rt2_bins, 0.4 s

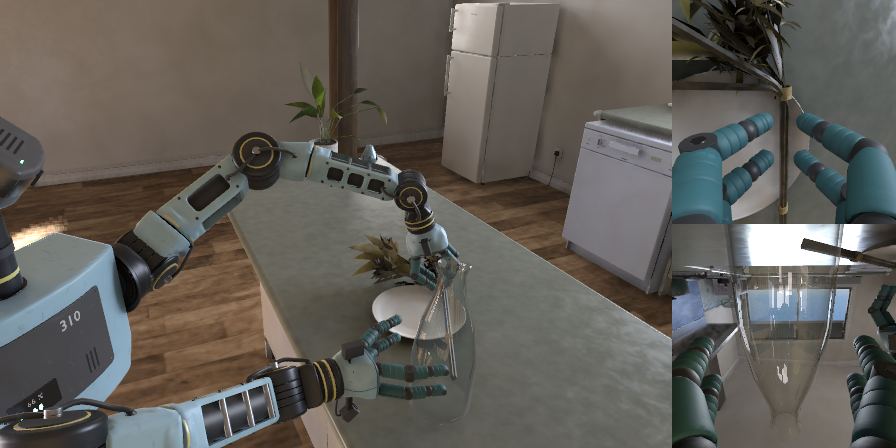R 562 276 1028, 69 72 0, -72 69 0, 112, tips 19 -66 131, 19 66 131, -19 66 131, -19 -66 131. L 535 597 978, 31 15 -94, 91 24 34, 18, tips 19 18 130, 19 -17 129, -19 -17 129, -19 17 129. Camera 689 -335 1542, -35 83 -43, 92 39 0

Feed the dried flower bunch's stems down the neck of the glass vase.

0 149 150 128 128 128 128 15 128 132 128 128 124 128 128 124 128 128 132 128 134 130 109 128 128 128 197 128 132 130 128 121 130 128 121 130 128 135 130
